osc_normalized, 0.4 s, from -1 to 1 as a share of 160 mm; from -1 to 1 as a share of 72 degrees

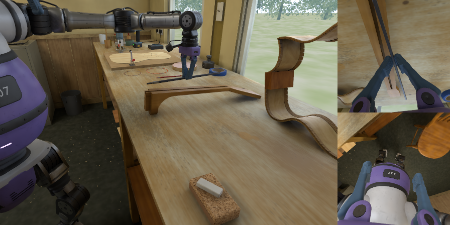R 307 24 1241, 0 0 -100, 0 -100 0, 100. L 575 481 994, -2 -2 -100, -80 59 0, 5. Camera 833 -307 1249, -35 82 -46, 92 40 1

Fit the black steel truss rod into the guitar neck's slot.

[0.000, 0.000, 0.000, 0.000, 0.000, 0.000, -1.00, 0.126, -0.119, -0.094, -0.006, 0.000, -0.103, 0.92]
